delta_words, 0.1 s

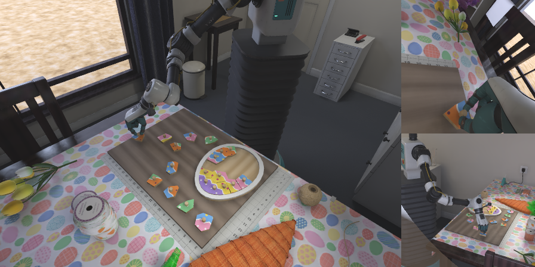R -267 663 734, 0 100 0, -100 0 -10, 2, tips 15 34 124, 16 58 125, 7 44 70, -10 41 62, -22 40 56. Base. Camera 723, 0 67 74, 100 0 0

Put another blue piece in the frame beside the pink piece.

R right 30 up 28 near 12 ccw 6 close 2t501504499i501496499m500500499r500500500l500500500 B500500500
